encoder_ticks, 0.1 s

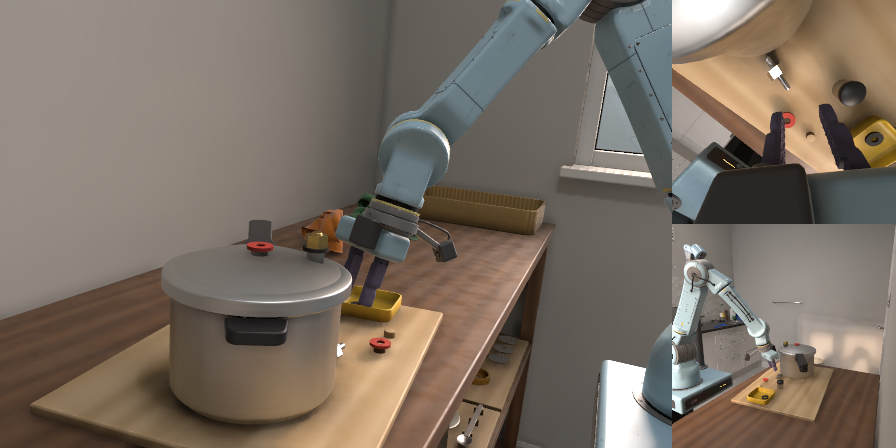R joints 8 24 33 123 -13 26 -39, 473 172 91, 16 25 -95, 85 -53 1, 36. Torso joints 488. Camera 220 852 335, 40 -89 -21, -90 -42 8
2143,2321,2418,3450,1904,2341,1604,36,488

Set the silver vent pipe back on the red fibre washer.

2271,2420,2565,3466,1914,2255,1436,36,488
